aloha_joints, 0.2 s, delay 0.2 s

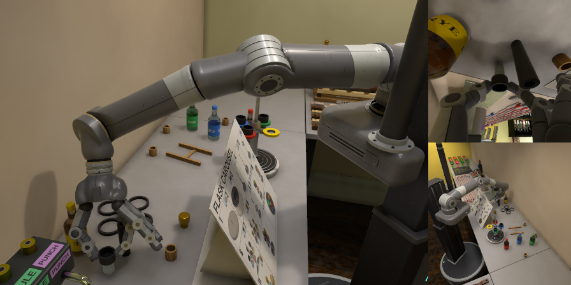R joints -86 80 -31 45 38 87 130, 130 738 74, -46 9 -88, -24 -97 3, 30, tips 0 -27 175, 30 116 164, 0 26 178, -30 115 164. Torso joints 839. Base. Camera -480 758 660, 80 -37 -47, -40 -91 3
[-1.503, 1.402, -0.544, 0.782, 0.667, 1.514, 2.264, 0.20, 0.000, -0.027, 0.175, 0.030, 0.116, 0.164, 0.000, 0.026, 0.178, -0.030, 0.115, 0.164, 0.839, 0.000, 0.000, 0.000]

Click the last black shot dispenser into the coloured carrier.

[-1.517, 1.306, -0.551, 0.862, 0.629, 1.551, 2.243, 0.10, 0.000, -0.002, 0.165, 0.030, 0.103, 0.173, 0.000, -0.014, 0.159, -0.030, 0.103, 0.173, 0.839, 0.000, 0.000, 0.000]
